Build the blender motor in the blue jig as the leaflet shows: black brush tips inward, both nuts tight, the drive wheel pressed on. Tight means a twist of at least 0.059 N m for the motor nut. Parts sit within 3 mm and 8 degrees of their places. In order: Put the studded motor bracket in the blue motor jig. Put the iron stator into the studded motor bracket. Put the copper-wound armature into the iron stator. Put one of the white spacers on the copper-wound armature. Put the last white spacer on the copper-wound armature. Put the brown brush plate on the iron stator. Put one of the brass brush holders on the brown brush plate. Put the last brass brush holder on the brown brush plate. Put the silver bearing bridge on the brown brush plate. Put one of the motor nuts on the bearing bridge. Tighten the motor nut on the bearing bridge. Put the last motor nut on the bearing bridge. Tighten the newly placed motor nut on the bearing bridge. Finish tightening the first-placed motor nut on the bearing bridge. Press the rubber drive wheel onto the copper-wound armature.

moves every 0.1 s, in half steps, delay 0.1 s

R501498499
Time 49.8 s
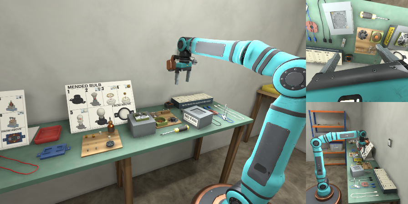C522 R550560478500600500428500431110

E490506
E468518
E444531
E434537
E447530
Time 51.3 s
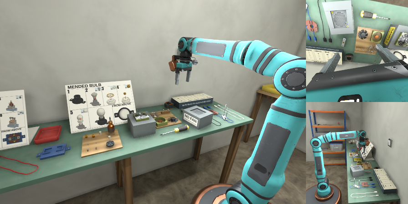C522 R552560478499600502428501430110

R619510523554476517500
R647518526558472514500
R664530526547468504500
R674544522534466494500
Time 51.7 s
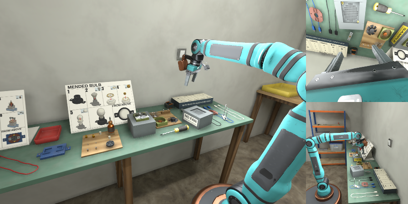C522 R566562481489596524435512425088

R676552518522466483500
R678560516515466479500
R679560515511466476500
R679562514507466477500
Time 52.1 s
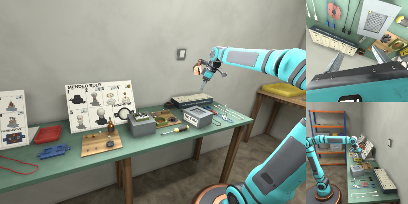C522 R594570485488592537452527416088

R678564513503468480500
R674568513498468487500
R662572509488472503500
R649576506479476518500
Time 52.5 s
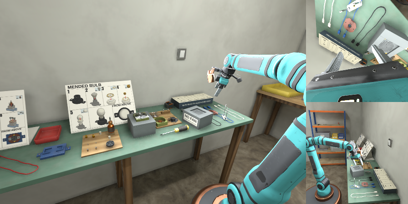C522 R617578487490592537468532411088

R631576503468480533500
R615572500465484543500
R593560500466488542500
R572546498470490537500
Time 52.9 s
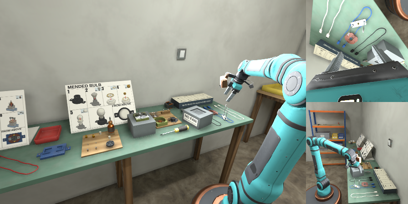C522 R639591488472594521476514404088

R547530497480494526500
R526516496
hold
hold
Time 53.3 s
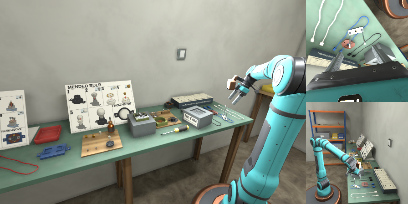C522 R646596488458590510478501402088

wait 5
R499496496
hold
hold
R499510496
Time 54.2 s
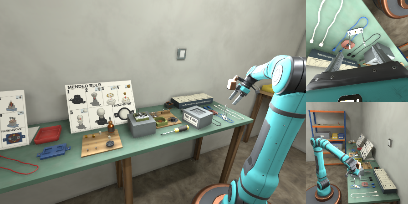C522 R646596488458590510478500402088

R499526496500498500500
R491552498
R484570500
R474582504
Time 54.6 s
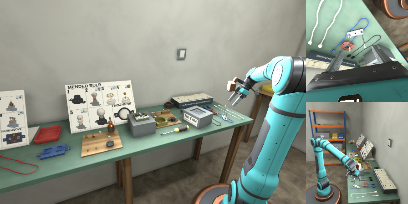C522 R646602488458590509479500402088

R466584505
R468574505
R472560502
R482538500
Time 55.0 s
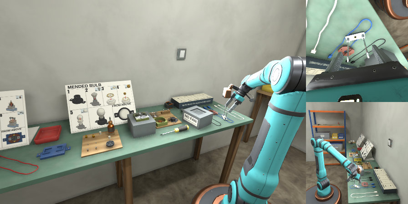C522 R641613489458590509479500402088

hold
hold
R498500498500500500460
R500498498500500500460
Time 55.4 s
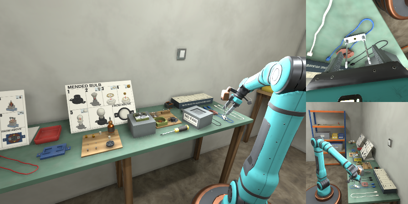C522 R640616489458590509479500402088

R500498498500500500460
hold
R500498498500500500460
R500498498500500500460
R500498498500500500490
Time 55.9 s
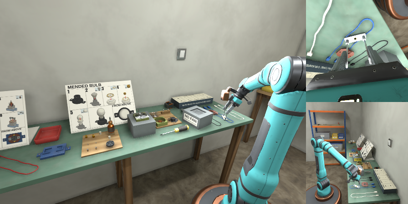C522 R640616489458590509479500402062

R500498498500500500490
R500498498500500500490
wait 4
R500486498
R500474498
R502454498
R501440496
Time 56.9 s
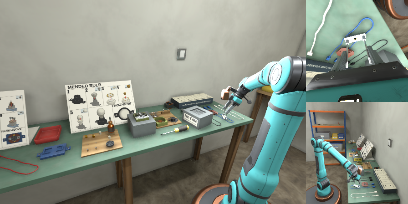C522 R640614489458590509479500402062

R501438496
R499446496
R500462498
hold
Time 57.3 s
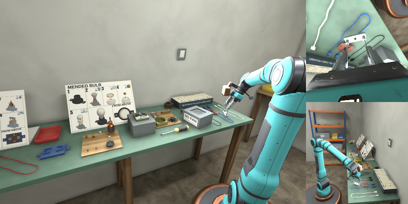C522 R640606489458590509479500402062

hold
hold
hold
R490484494503506495500
R480468492506514489500
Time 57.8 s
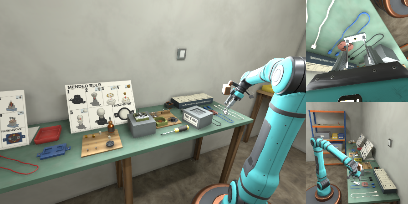C522 R640605489458590509479500402062

R460440484512528479500
R440416479518540471500
R417396471522550467500
R398386464527554468500
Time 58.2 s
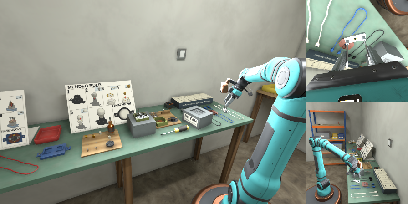C522 R634597488470594518466507406062

R377396456525548475500
R362414448521540483500
R346442442513526495500
R335464436507516503500
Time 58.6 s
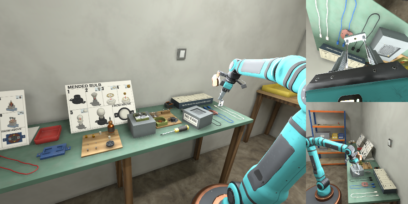C522 R616583482489593534447523419062

R327480434500510510500
R322488430495506511500
R322494430492504513500
R321494430492502513500
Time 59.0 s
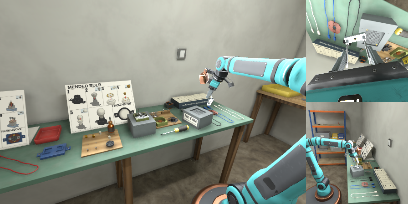C522 R591579472489593536441523423062

R320496429493502513500
R319496430493502513500
R319496429491504512500
R319494430492504512500
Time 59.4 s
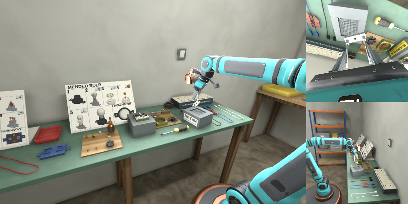C522 R564579462485593533438517423062

R320494430492504512500
R319494428492502512500
R320496428490502513500
R319494428490502513500
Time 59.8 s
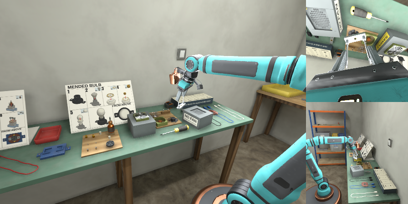C522 R541578454481593531436512424062

R318494429490504513500
R318494429492504512500
R318496431492504512500
R319496431492502512500
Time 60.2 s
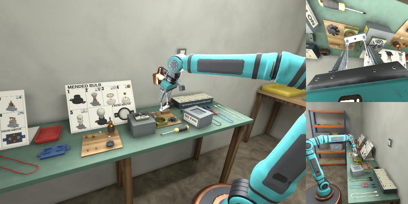C522 R515577444476593528434505425062

R318496429491502511500
R319496429491502511500
R318494431491504511500
R319496430491504511500
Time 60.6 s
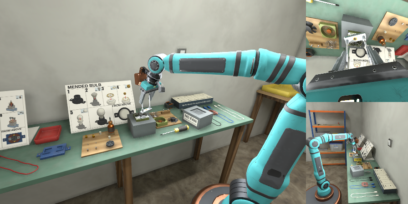C522 R488577434472593525432499426062

R319496431491504511500
R320496431491502511500
R319496432491502511500
R319494433491502511500
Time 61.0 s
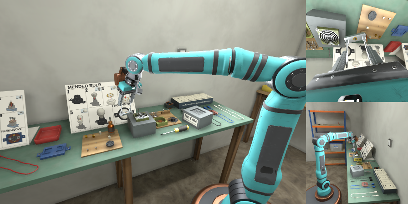C522 R462576423468592522431493428062

R319494433491504511500
R320494433491504511500
R320496433491504511500
R322496435492504511500
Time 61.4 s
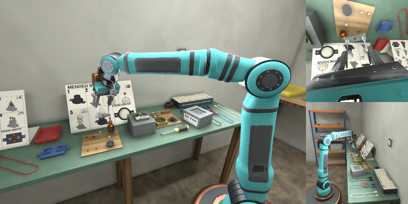C522 R432575412463591519430486430062

R323506437493506507500
R325518438496512504500
R334544442503522494500
R347570447511532488500
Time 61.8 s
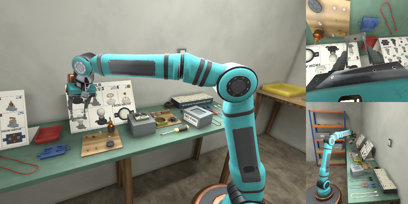C522 R405576403461590517428481434062

R367588454516538482500
R390596464521542481500
R416584473520536483500
R441566480519530486500
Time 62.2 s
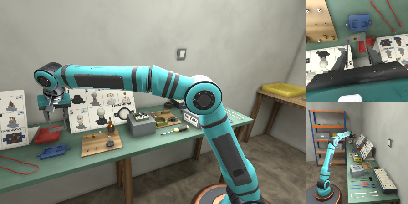C522 R385589396473591530415492447062

R465540489
hold
R495506497503504499500
hold
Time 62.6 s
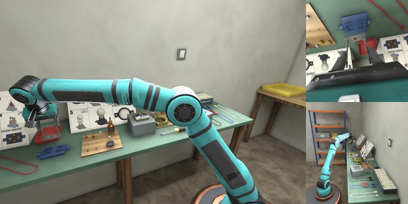C522 R379595394481590538410500456062

hold
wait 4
R504494500
R505494503
hold
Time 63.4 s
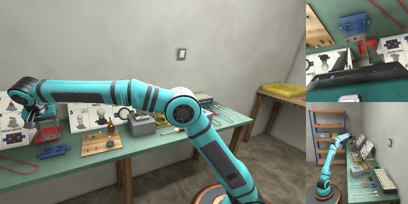C522 R379596394481590539410500456062

hold
hold
hold
R503508499500502500500
R502524496
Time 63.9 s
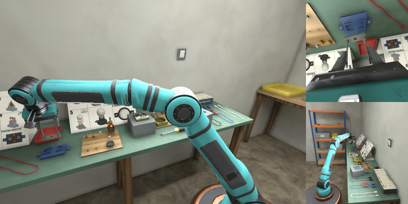C522 R379596394481590539410500457062

R500548496500506500500
R499564493500506500500
R499566493498508499500
R501556494
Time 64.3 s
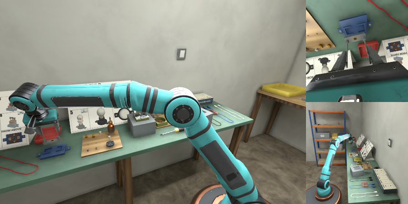C522 R379604393483590539409500459062

R502536496
R503518499500502500500
hold
R503500499
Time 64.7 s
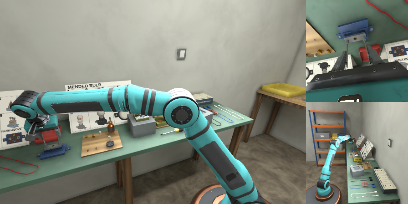C522 R379609393484591539408500461062

hold
hold
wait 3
R501500498
R501502498499500502500
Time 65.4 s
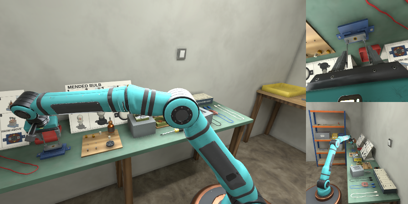C522 R379609393484590539408500461062

R501504498
R503504499
R504504502
R504504502
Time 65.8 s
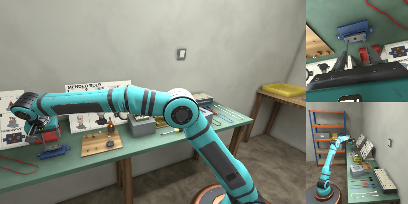C522 R378611393483590539408500461062

R502504501
R503504499
R503504499
R503508499
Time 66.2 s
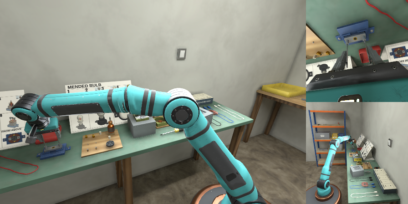C522 R378611393483590539408500461062

R502510501
R502512501
R502496501
hold
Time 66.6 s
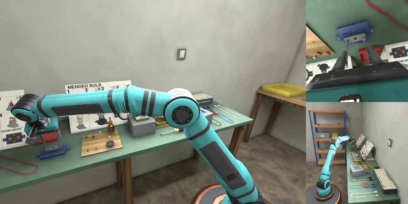C522 R378611393483590540408500461062

hold
hold
hold
R504494500502500501500
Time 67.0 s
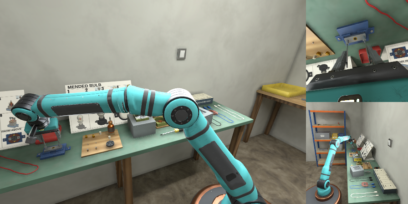C522 R378612393483591539408500461062

R503496499
R503500499
R503502499
R502506501
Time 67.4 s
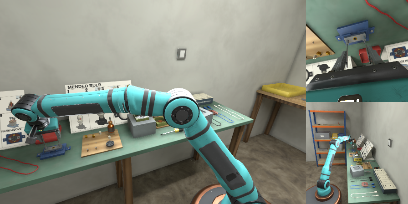C522 R378612393483590540408500461062

R502506501
R502506501
R502506501
R503506499
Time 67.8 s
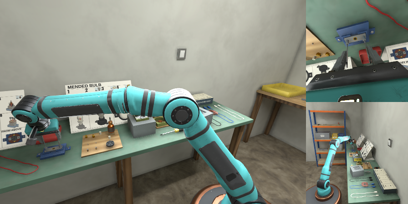C522 R378613393483590540408500461062

R503506499
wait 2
R502504501
hold
R504504500
R503504499
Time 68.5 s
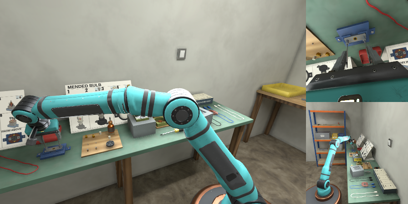C522 R378613393483590540408500461062

R501502498
hold
R499504502
R501502503
hold
